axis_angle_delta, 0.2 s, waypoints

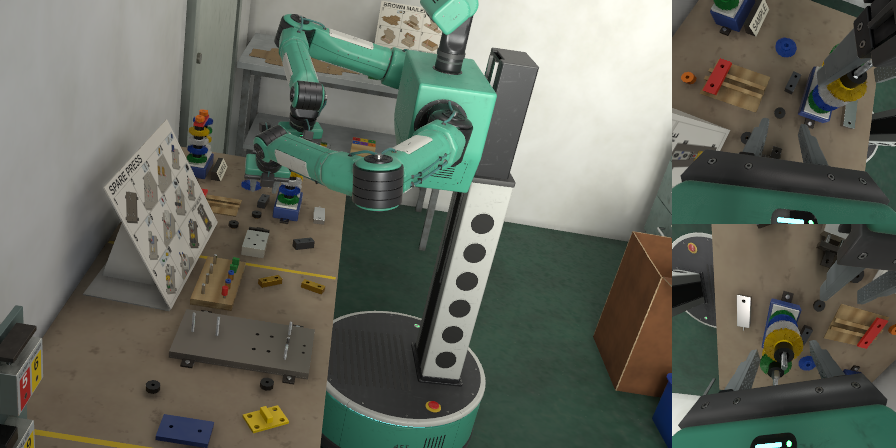R 430 100 952, 5 -15 -99, 94 35 0, 73. L 499 188 915, 5 -57 -82, -100 -8 0, 44. Base. Camera 488 2007 1771, -9 -89 -46, -99 3 15

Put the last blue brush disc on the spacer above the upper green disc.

right position: 0.5 -1.3 0.9
left position: 1.4 -0.8 0.1; rotation: 0.98 0.06 -0.19 2.7
base: 0.0 0.0 0.0
